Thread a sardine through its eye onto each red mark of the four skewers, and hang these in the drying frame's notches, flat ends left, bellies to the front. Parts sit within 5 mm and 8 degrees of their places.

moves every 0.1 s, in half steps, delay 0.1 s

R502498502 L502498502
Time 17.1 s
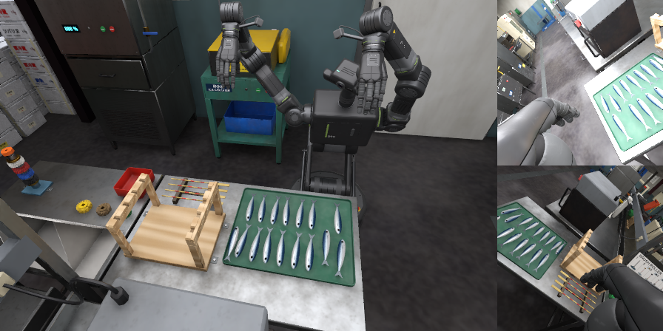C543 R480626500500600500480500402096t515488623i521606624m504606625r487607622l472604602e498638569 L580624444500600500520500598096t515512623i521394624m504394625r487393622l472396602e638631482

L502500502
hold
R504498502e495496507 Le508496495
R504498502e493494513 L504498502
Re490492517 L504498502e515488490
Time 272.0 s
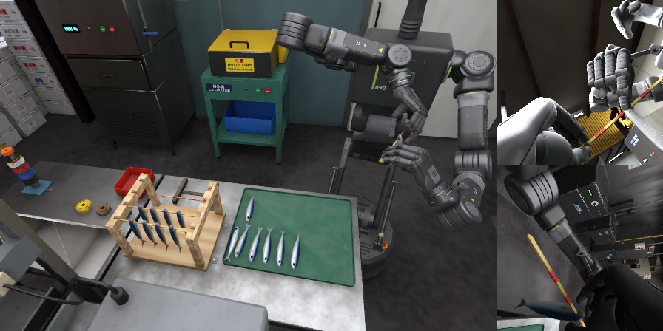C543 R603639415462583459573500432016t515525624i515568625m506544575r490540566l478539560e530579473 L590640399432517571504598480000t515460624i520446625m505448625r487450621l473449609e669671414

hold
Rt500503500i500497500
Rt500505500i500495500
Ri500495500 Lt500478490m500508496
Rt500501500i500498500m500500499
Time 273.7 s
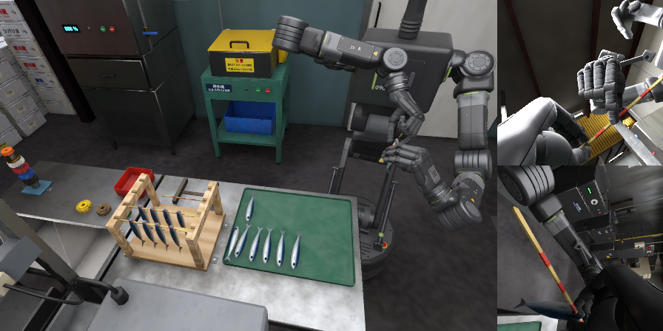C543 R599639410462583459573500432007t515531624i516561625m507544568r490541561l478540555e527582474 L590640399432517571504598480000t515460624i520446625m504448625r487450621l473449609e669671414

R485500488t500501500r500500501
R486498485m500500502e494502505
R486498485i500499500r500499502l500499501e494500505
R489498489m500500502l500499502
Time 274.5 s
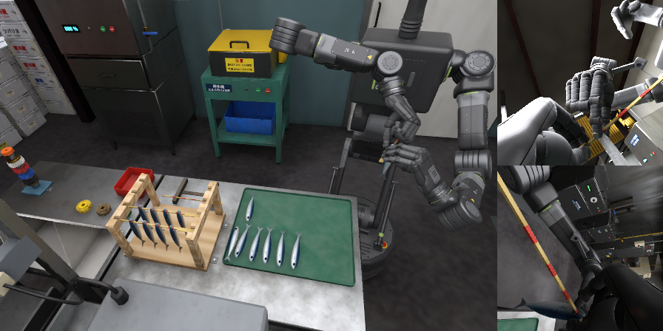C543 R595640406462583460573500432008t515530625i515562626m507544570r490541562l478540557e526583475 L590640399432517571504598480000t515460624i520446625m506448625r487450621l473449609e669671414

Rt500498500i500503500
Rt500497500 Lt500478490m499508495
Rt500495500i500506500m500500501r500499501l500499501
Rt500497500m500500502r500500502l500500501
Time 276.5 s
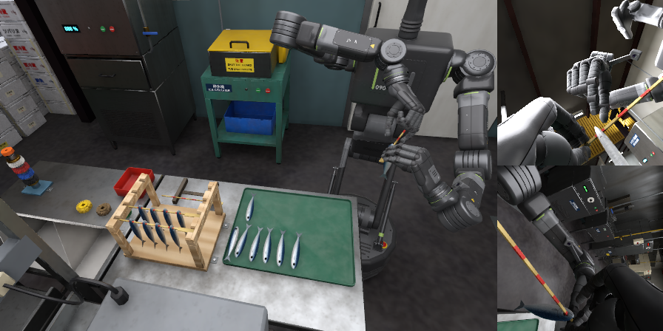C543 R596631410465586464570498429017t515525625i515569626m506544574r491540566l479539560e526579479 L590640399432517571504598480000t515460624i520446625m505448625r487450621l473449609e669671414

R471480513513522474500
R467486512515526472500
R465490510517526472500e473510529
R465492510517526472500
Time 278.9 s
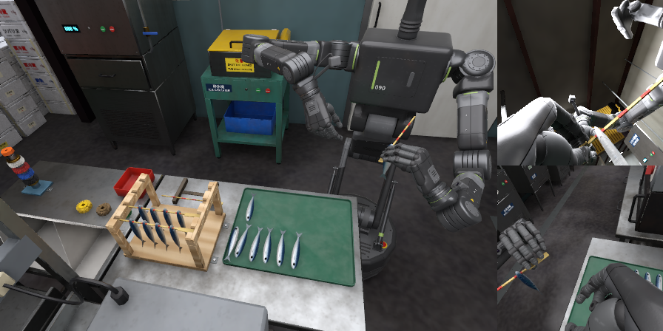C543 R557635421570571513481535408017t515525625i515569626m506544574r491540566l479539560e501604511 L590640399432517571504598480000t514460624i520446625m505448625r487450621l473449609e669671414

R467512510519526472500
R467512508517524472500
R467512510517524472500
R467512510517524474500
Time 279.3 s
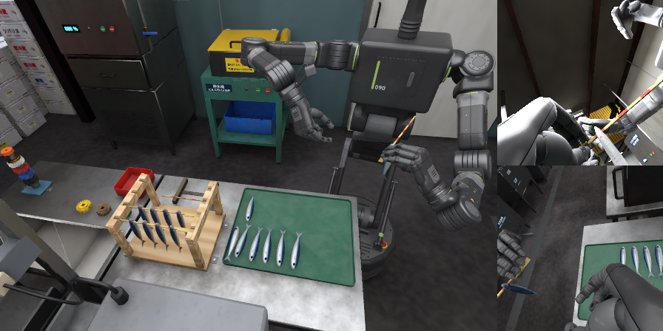C543 R551638423584554507475550418017t515525625i515569626m506544574r491540566l479539560e499609517 L590640399432517571504598480000t514460624i520446625m505448625r487450621l473449609e669671414

R467512510517526474500
R467514510517524472500
R467514512519524472500
R467512512519524472500e499508524
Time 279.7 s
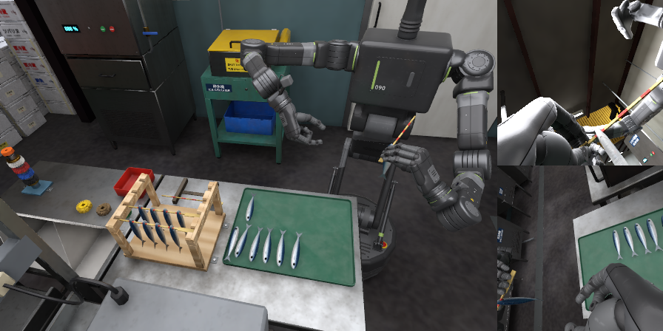C543 R544640424593537497473565429017t515525625i515569626m506544574r491540566l479539560e498613522 L590640399432517571504598480000t514460624i520446625m505448625r487450621l473449609e669671414

R469512511519524472500
R469512509517524474500
R469514511517524474500
R469514511517524472500
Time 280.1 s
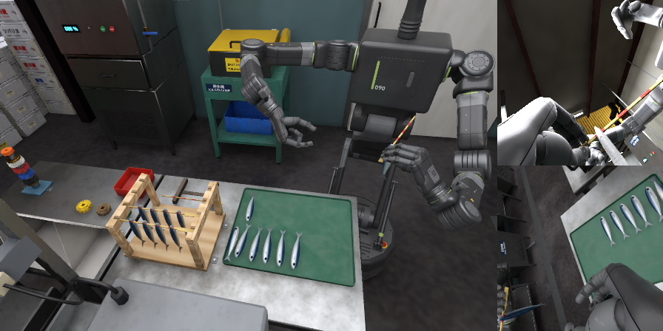C543 R537642426597519485476578443017t515525625i515569626m506544574r491540566l479539560e498615527 L590640399432517571504598480000t514460624i520446625m505448625r487450621l473449609e669671414

R469512511517524472500
R469512509517524472500
R473512509517522474500
R477512509516520476500
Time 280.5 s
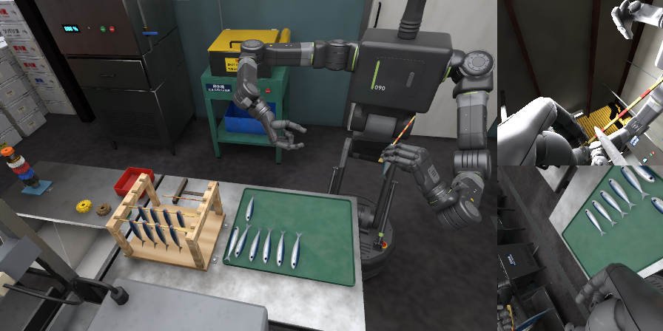C543 R531645427595503470484588456017t515525625i515569626m506544574r491540566l479539560e499617532 L590640399432517571504598480000t514460624i520446625m505448625r487450621l473449609e669671414

R483506508512516481500
R489504507509510487500
R494502505505506493500
hold
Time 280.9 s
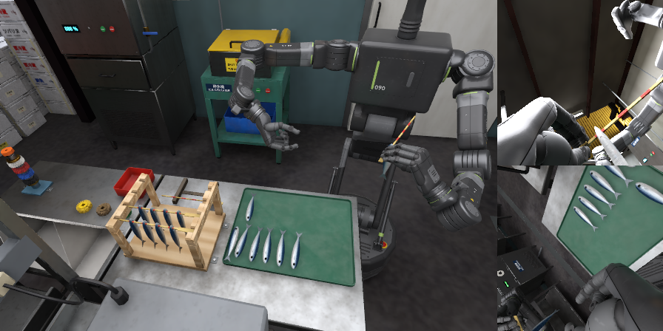C543 R527646428592495462490592463017t515525625i515569626m506544574r491540566l479539560e499618534 L590640399432517571504598480000t514460624i520446625m505448625r487450621l473449609e669671414

hold
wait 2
R504496502
R506494501
hold
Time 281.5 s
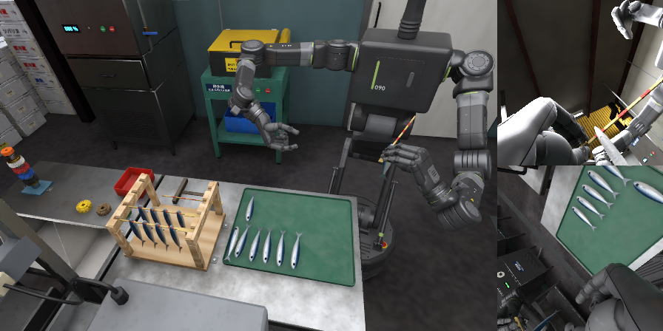C543 R527646428592495462490592463017t515525625i515569626m506544574r491540566l479539560e499618534 L590640399432517571504598480000t514460624i520446625m505448625r487450621l473449609e669671414

hold
hold
R499504494501500506500
R495512487503502512500
R489526473508504521500
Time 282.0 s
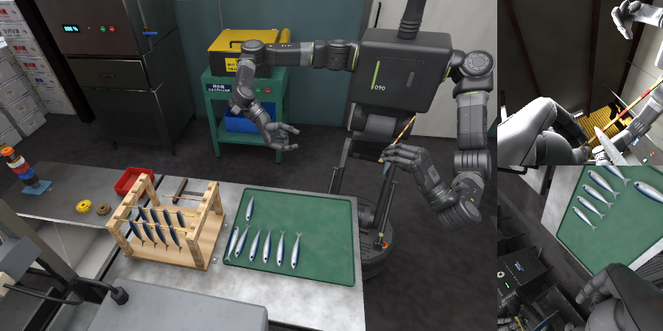C543 R527646427592497462487592464017t515525625i515569626m506544574r491540566l479539560e499618533 L590640399432517571504598480000t514460624i520446625m505448625r487450621l473449609e669671414

R482540462511508531500
R474556448514510541500e500478446
R469566439515512549500e501476436
R469570435518514552500e506472421
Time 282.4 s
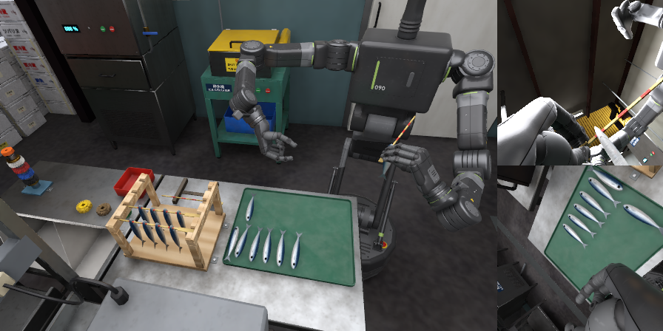C543 R522657419588521458466590473017t515525625i515569626m506544574r491540566l479539560e498615523 L589640399432517571504598480000t514460624i520446625m505448625r487450621l473449609e669671414

R471574433518514554500
R471578435516516555500
R473576435514516555500
R475578436514516555500
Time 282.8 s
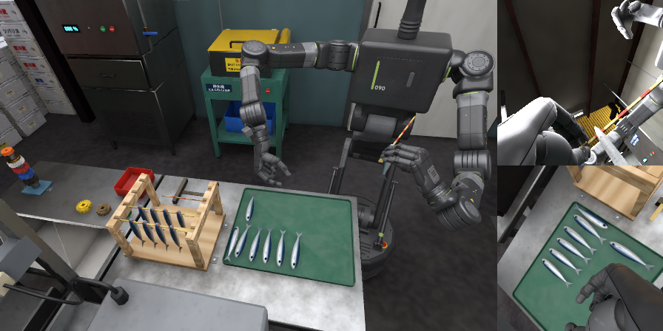C543 R515674406570555455434574487017t515525625i515569626m506544574r491540566l479539560e501611506 L590640399432517571504598480000t514460624i520446625m505448625r487450621l473449609e669671414

R475580438514518557500
R478580442512518557500e543510395
R482578446510518555500e546532403
R486580449508518555500e550556402
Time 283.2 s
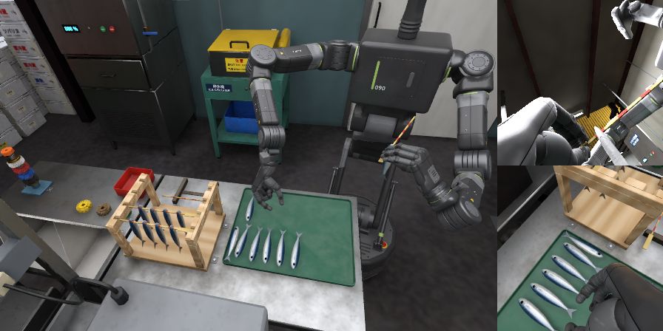C543 R508691393540581456411545502017t515525625i515569626m506544574r491540566l479539560e508612485 L590640399432517571504598480000t514460624i520446625m505448625r487450621l473449609e669671414

R489578455506520556500e557570411
R492568463503518550500e560566421
R495556472503516542500e557562435
R498536482501510530500e543552455
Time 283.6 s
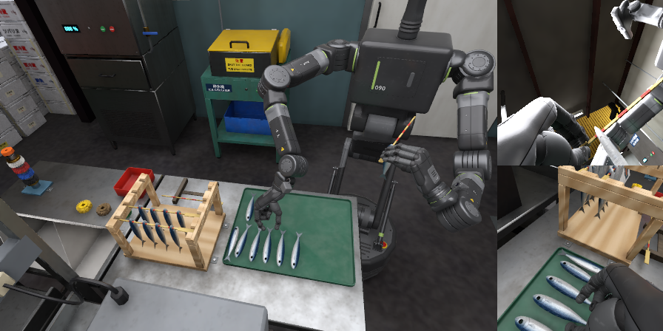C543 R504706385505590458402511514017t515525625i515569626m506544574r491540566l479539560e519624469 L590640399432517571504598480000t514460624i520446625m505448625r487450621l473449609e669671414

R501524492502506518500e528538477
R502510498501504508500e515524488
R500504502e508512495
hold
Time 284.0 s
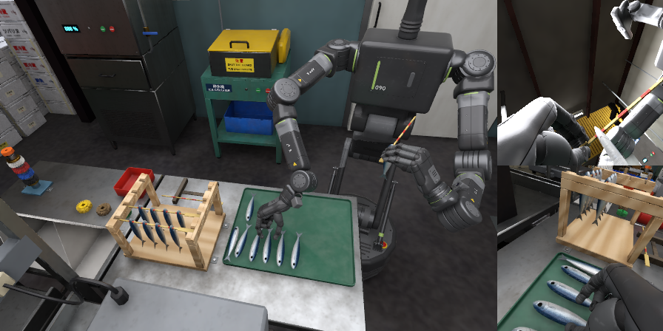C543 R503710383493591459402500518017t515525625i515569626m506544574r491540566l479539560e522629467 L590640399432517571504598480000t514460624i520446625m505448625r487450621l473449609e669671414

hold
hold
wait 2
Lt500478491m500508496r501502499
R500498502
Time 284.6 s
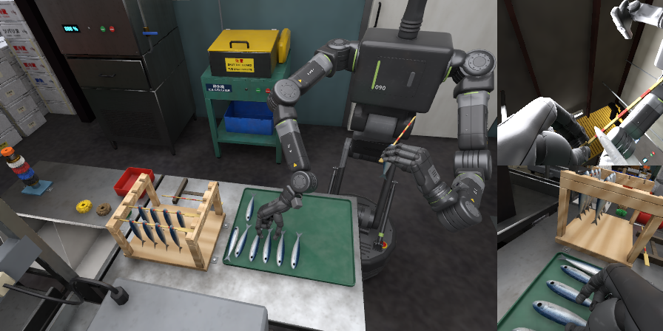C543 R503710382493591459402500518017t515525625i515569626m506544574r491540566l479539560e523629466 L590640399432517571504598480000t514460624i520446625m504448625r487450621l473449609e669671414

hold
hold
hold
R502506504
R502516504
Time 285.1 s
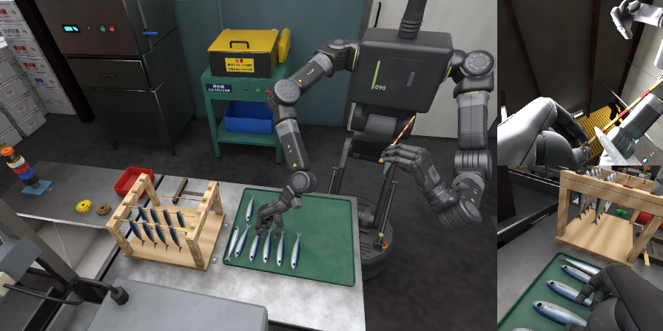C543 R503711383493591459402500518017t515525625i515569626m506544574r491540566l479539560e523630466 L590640399432517571504598480000t514460624i520446625m504448625r488450621l473449609e669671414

R502528504
R500532502498500502500
R500530502
R502520502t500504500i500496500
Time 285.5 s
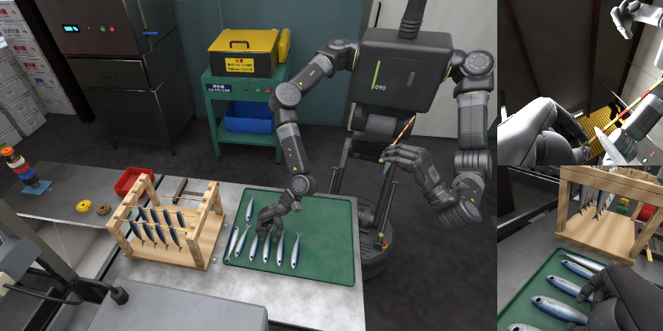C543 R503717383492591459402500518017t515525625i515569626m506544574r491540566l479539560e524634466 L590640399432517571504598480000t514460624i520446625m504448625r488450621l473449609e669671414

R502508502t500506500i500494500
Ri500494500
Rt500505500i500494500
Rt500503500i500498500
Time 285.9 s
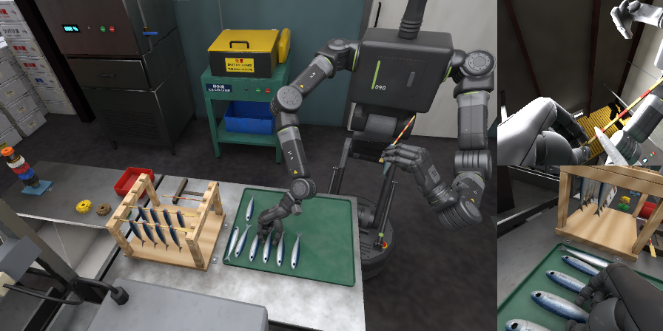C543 R503718383492591458402500518010t516529625i516564626m506544574r491540566l479539560e525635466 L590640399432517571504598480000t514460624i520446625m504448625r488450621l473449609e669671414

Rt500509497i501491497m500500499l500500499
Rt501517494i503483493m500500497r500500497l500500497
Rt502523491i504477490
Rt501523492i503479492m500500497r500500497
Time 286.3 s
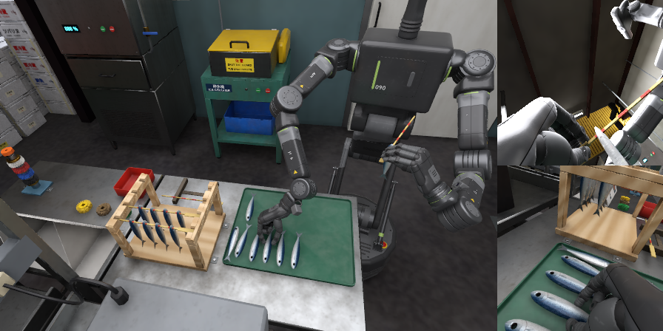C543 R503719383492591458402500518007t516530624i516561625m506544572r491540564l479539558e525635466 L590640399432517571504598480000t514460624i520446625m504448625r488450621l473449609e669671414

R500492502t501519494i502483494m500500497r500500497l501501497
R502484502500500500500t500511497i501489497m500500497
R511470505501496494500t500509497i501491497m500500497r500500497
R523460512503492488500m500500497r499500497l500500498e476464517
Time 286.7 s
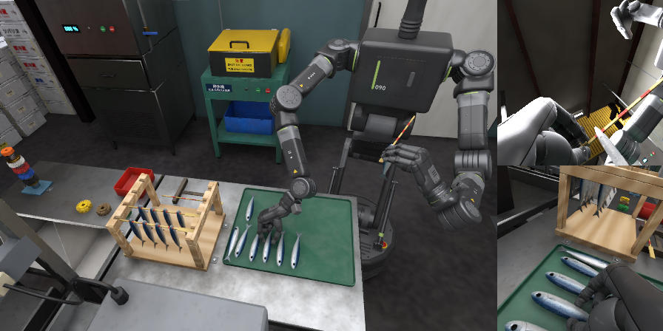C543 R503716383494591459401501517007t516531624i515561625m506544569r491540561l479540555e523633466 L590640398432517571504598480000t514460624i520446625m504448625r488450621l473449609e669671414

R543452522503484475500m500500497l500500498e461452530
R564454529504476465500t501512497i502490497m500500497r500501497l500500498
R581454540503470455500m500500497r500501498l500501498
R592454548505466451500t501514496i502488496m500500497
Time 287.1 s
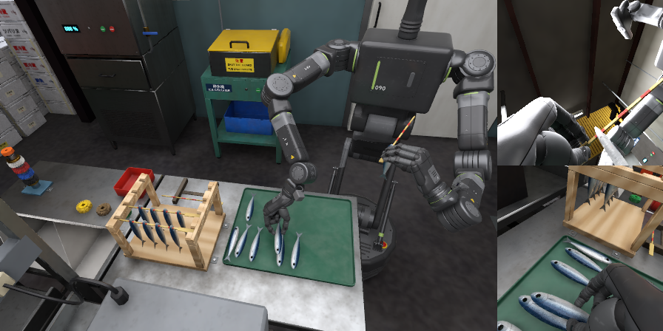C543 R516708388519590462402522503007t515530624i516561625m506544565r490540557l479541552e515625475 L590640399432517571504598480000t514460624i520446625m504448625r488450621l473449609e669671414

R598454554503464449500t501516495i502485495m500501498r499501499e455476565
R603454559503464449500t501518495i502483494r500502499l500501499e461480565
R605454563500462448500t502520494i503481493
R604454565499462450500t502522493i504479492r500502499
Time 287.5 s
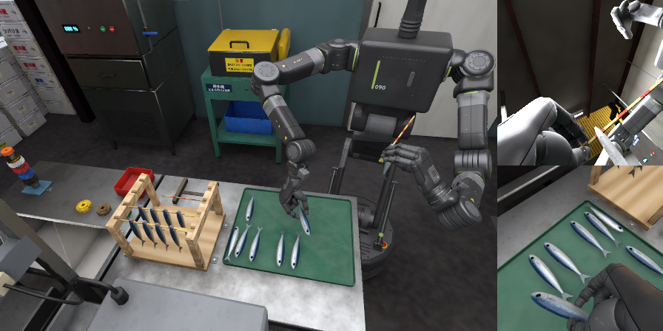C543 R537699399556578471417553482007t515531624i515561625m506545563r490542556l478542551e507621488 L590640399432517571504598480000t514460624i520446625m504448625r488450621l473449609e669670414

R606456567499462450500t502521492
R604454567497464452500
R604454569497464452500 Li500511495r500501500
R604454571497464452500
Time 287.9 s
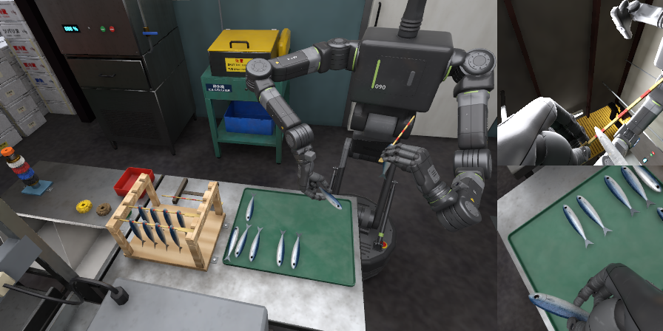C543 R558689413583555487445575463006t515532624i517562625m506545563r490543556l478542551e502624499 L590640399432517571504598480000t514460624i520446625m504448625r488450621l473449609e669670414

R602452571497466450500e490524535
R602452571495466450500e493528529
R602452573495466450500e497538525
R605450575493464451500e502542516
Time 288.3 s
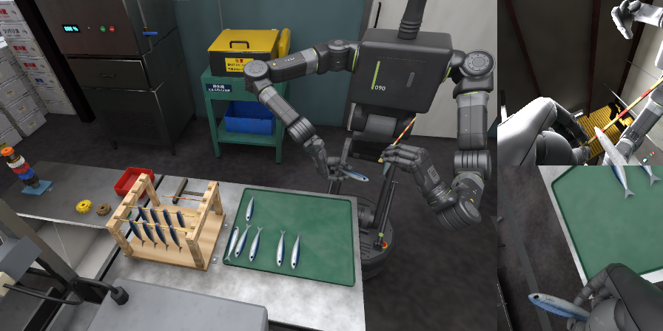C543 R579679427597525507481585451006t515532624i517562625m506545563r490543556l478542551e501629505 L590640399432517571504598480000t514460624i521446625m504448625r487449622l473449609e669671414

R603450575495466450500
R601450576495466450500
R601450576494466448500t503520493i502478491
R601450576492466449500
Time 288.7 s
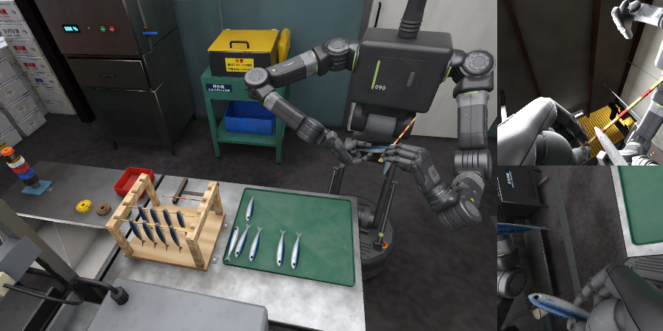C543 R599668443595493529522583448006t515532624i517562625m506545563r490543556l478542551e502639506 L590640399432517571504598480000t514460624i521446625m504448625r487449622l473449609e669671414

R592450567493470452500
R578450552493476458500e525552475
R559452528497482470500
R543458505498488480500t502517494i503482493
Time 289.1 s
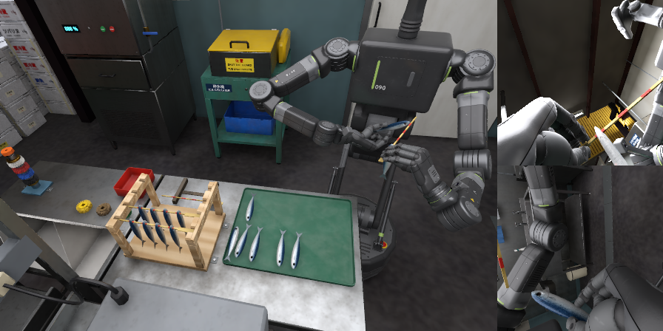C543 R614658453584469546552570451006t516532624i515561625m506545563r490543556l478542551e507649501 L590640399432517571504598480000t514460624i521446625m504448625r487449622l473449609e669671414

R527464487t502515495i503484494
R516470480t501508498i501490497m500500499
R510476483e510508483
R507484489e509514493
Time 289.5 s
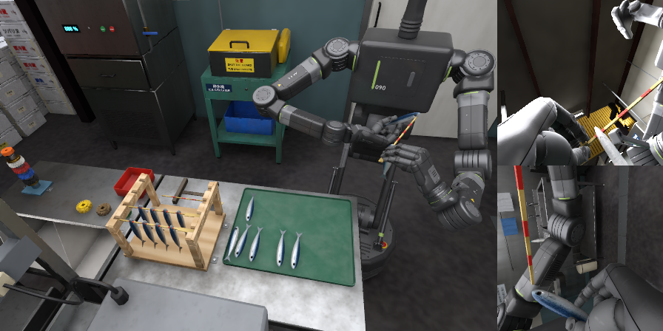C543 R618651450581466548557567452008t517531624i515561625m506545562r490543556l478542551e510651496 L590640399432517571504598480000t514460624i521446625m504448625r487449622l473449609e669671414

R504494496i501491497e506512497
Re502502498
hold
hold
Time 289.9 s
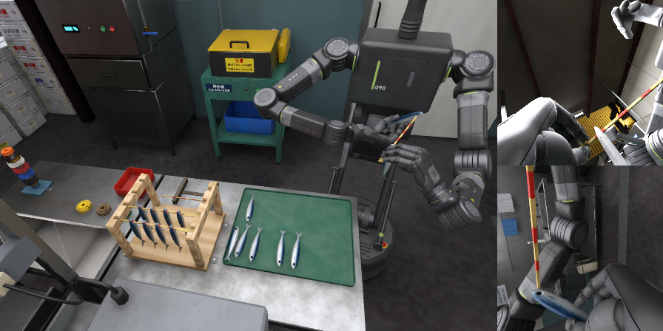C543 R618651449581466548556567452008t517530624i515562625m506545562r490543556l478542551e510652495 L590640399432517571504598480000t514460624i521446625m504448625r487449622l473449609e669671414

hold
R498500498502506496500 Li500510496r500503499
R494500497505512493500
R491500493
R491498493
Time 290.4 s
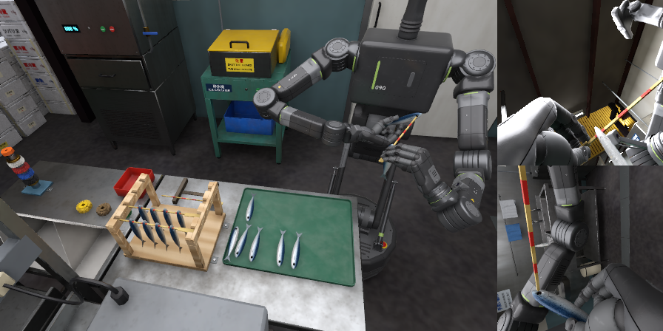C543 R617651448582463543556567451008t517530624i515562625m506545562r490543556l478542551e510653498 L590640399432517571504598480000t514460624i522446625m504448625r487450622l473449609e669671414

R493500491500502500500
R493500491
R495498494t499510497
hold
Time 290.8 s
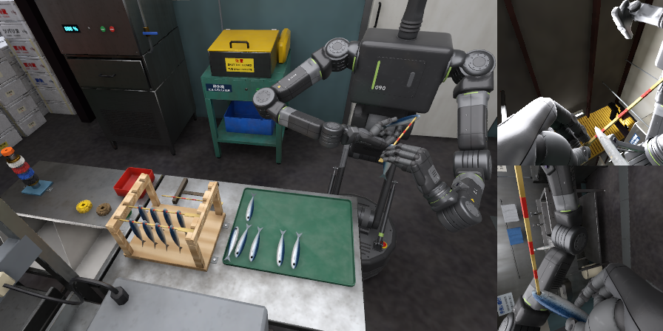C543 R615651446583463542556567450008t516530624i515562625m506545562r490543556l478542551e510653498 L590640398432517571504598480000t514460624i522446625m504448625r487450622l473449609e669671414

hold
hold
R498498498
R493500493
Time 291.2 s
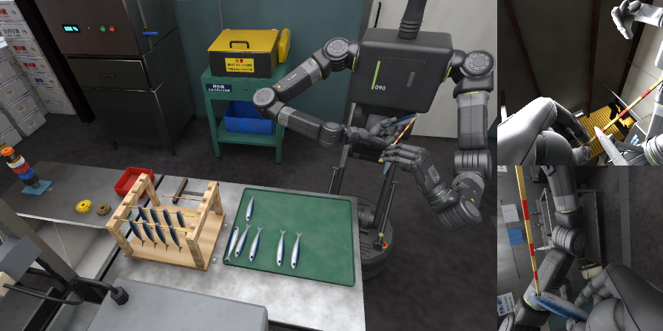C543 R615651446583463542556567450008t515531624i515562625m506545562r490543556l478542551e510653498 L590640399432517571504598480000t514460624i522446625m504448625r487450622l473449609e669671414

R486500483
R479498474
R470498465e508512495
R463500460
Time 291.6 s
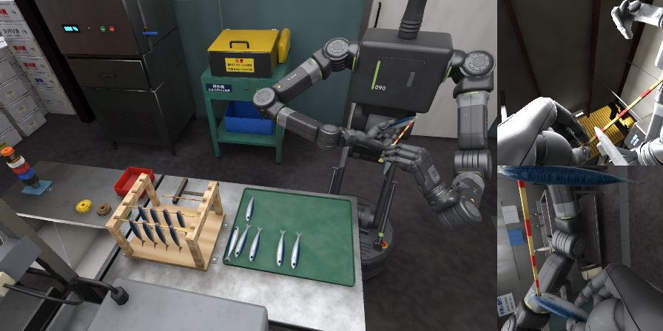C543 R610651441583463542555567450008t515531624i515562625m506545562r490543556l478542551e510654497 L590640399432517571504598480000t514460624i522446625m504448625r487450622l473449609e669671414

R461500458
R463498458e511508487
R463498458e514514484
R463500458502500500500e514512482
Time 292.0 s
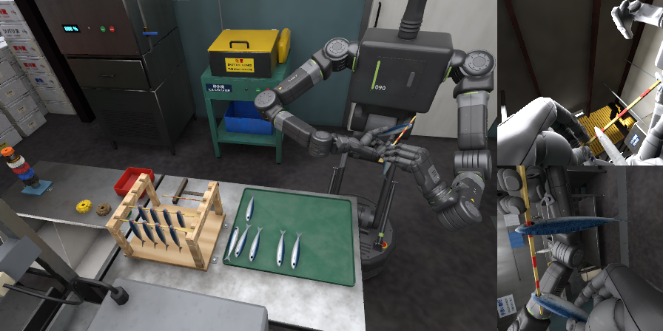C543 R602651432583463542555567450008t515531624i515562625m506545562r490543556l478542551e512656495 L590640399432517571504598480000t514460624i522446625m504448625r487450622l473449609e669671414

R461500458i502490497m500500501e510502481
R463498458
R468498461e514504478
R472498469t501509498e516514482
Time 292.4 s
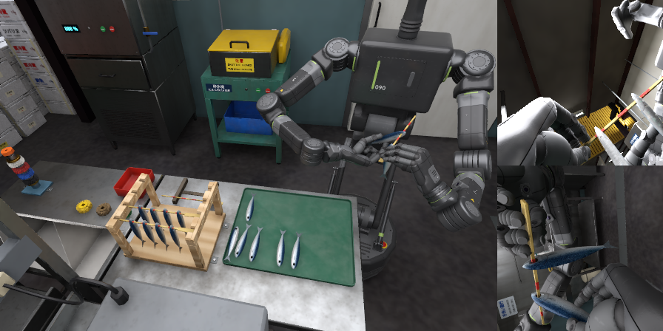C543 R594651424583462542556567451008t515531624i516562625m506545563r490543556l478542551e514656491 L590640399432517571504598480000t515460624i522446625m504448625r487450622l473449609e669671414

R482500480
R489498487
hold
hold
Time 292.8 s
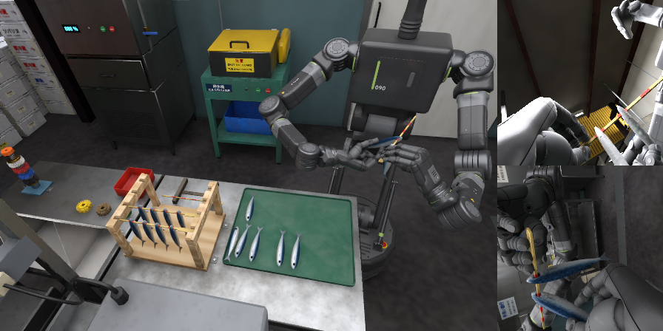C543 R591652421583462542556567451008t516531624i516562625m506545563r490543556l478542551e516658489 L590640399432517571504598480000t515460624i522446625m504448625r487450622l473449609e669671414

hold
Rt500507498i501492498
Rt500502499i500497499
R500500502t500499500i500501500
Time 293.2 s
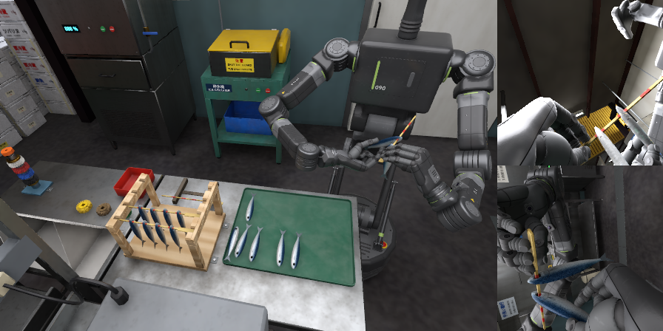C543 R591652421583462542556567451008t516530624i516562625m506545563r490543556l478542551e516658489 L590640399432517571504598480000t515460624i522446625m504448625r487450622l473449609e669671414

R500508502t500499500i500501500
R502518502t500498500i500502500
R502534502t500498500i500502500
R502550502t500496500i500504500
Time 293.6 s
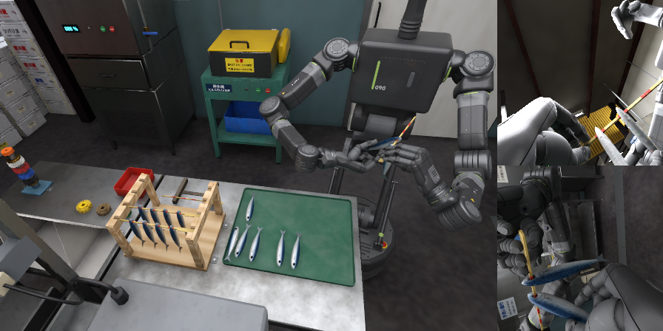C543 R591655421583462542556567451012t516528624i516565625m506545563r490543556l478542551e517659489 L590640399432517571504598480000t514460624i522446625m504448625r487450622l473449609e669671414

R500566502i500503500 Lt501478490r501503498
R496574500500502504500
R480570500501508512500m500499503r500499502l500499501
R460562498504514522500i500501500m500499506r500497503l501497503
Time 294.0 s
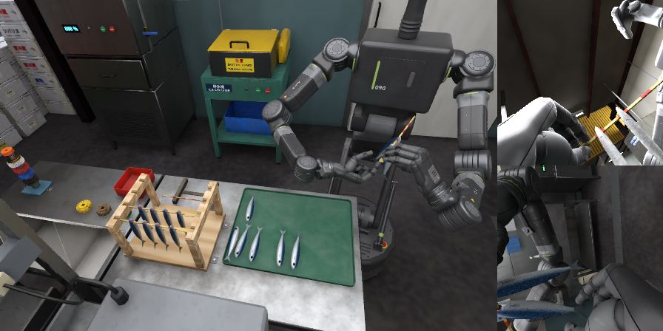C543 R590669420584464540553569450016t516525624i516568625m506545563r490543556l478542551e519664491 L590640398432517571504598480000t515460624i522446625m504448625r487450621l473449609e669671414

R436550499506520536500r500499505l501498505e461466534
R419540499507526546500t499500500m500500506r500499503l500499503e450448542
R407530498507530549500i499500500m500500502r500500506l500500502e447440548
R405528498508532551500m500500502r500499505l500500502
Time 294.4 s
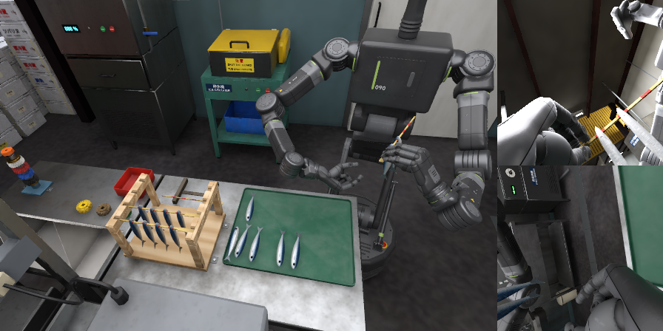C543 R575679419596488524523582447016t515525624i516569625m506544570r490541561l478540555e510655499 L590640399432517571504598480000t515460624i522446625m504448625r487450621l473449609e669671414

R403526498508534553500m500500502
R405526498506534554500r500500502l500500502
R405526500506534554500m500500502l500500502
R406528502506534554500m500500502
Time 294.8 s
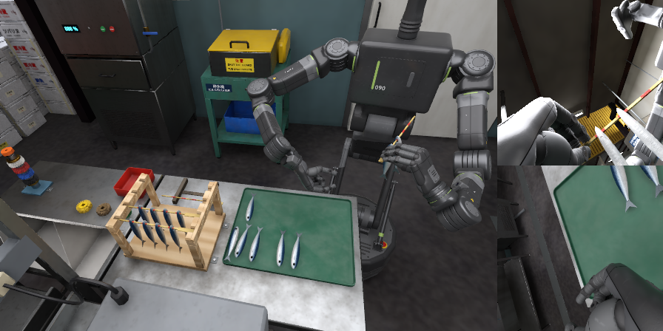C543 R555687418597523501480585452016t515525624i515569625m507544572r490540565l478540558e503645508 L590640399432517571504598480000t515460624i522446625m504448625r487450621l473449609e669671414

R406528504506534552500
R406528504506536552500l501500501
R408526506506536552500
R408526506504536554500e492472517
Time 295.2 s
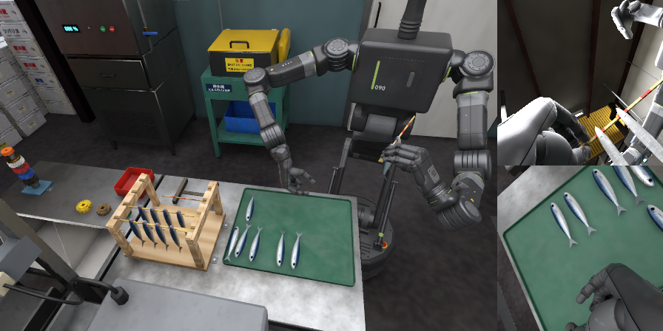C543 R535694419581556481441573465016t515525624i515569625m507544574r490540566l479540559e501638515 L589640399432517571504598480000t515460624i522446625m504448625r487450621l473449609e669671414

R410528508504536552500e495478509
R409530510504536552500
R409530512504536552500
R409530514502538554500
